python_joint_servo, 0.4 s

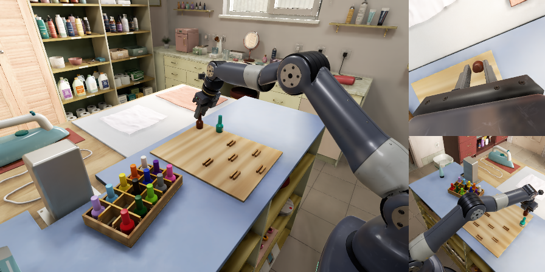R joints 16 64 32 6 60 -13, 772 -184 76, 40 -2 -91, -8 -100 -1, 30. Torso joints 530. Base. Camera 205 499 492, 53 -68 -51, -78 -63 2
arm.servo_j([0.280, 1.125, 0.558, 0.102, 1.052, -0.233])
arm.gripper.move(0.030)
torso.move(0.530)
base.move(0.000, 0.000, 0.000)

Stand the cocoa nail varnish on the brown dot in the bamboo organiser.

arm.servo_j([0.280, 1.126, 0.556, 0.101, 1.055, -0.232])
arm.gripper.move(0.000)
